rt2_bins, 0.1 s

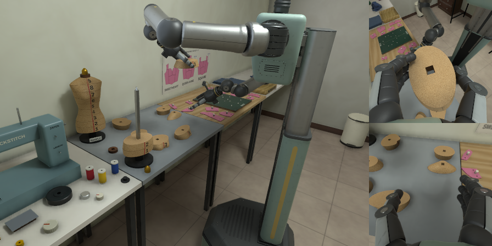R 451 -202 152, 78 -9 -62, -7 -100 6, 119, tips 0 -69 145, 23 67 146, 0 67 147, -23 67 147. L 456 10 446, -54 -59 -60, -65 75 -15, 88, tips 0 55 145, 23 -38 146, 0 -51 146, -23 -51 146. Base. Camera 53 1208 674, 29 -86 -41, -94 -34 5

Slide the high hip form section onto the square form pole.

0 128 127 128 128 128 128 15 128 128 128 128 128 128 128 128 128 128 128 128 127 127 128 128 128 128 108 128 128 128 128 128 128 128 128 128 128 128 128 129 129 129
